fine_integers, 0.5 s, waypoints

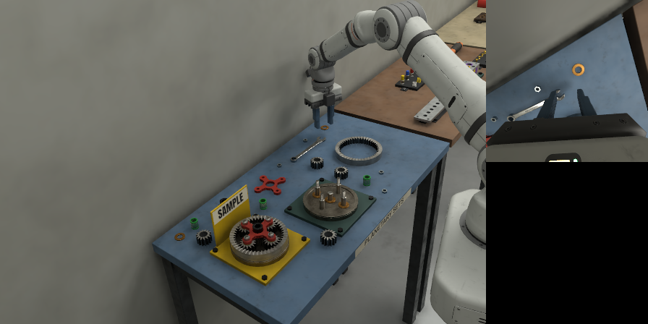R 590 -433 50, -1 1 -100, -63 -78 0, 40. Base. Camera 143 881 814, 42 -73 -54, -89 -44 -11
59047,-43298,4995,-29567,10379,226,3954,0,0,0

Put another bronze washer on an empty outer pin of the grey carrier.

60555,-48132,3395,-29380,11079,157,3954,35,0,-9
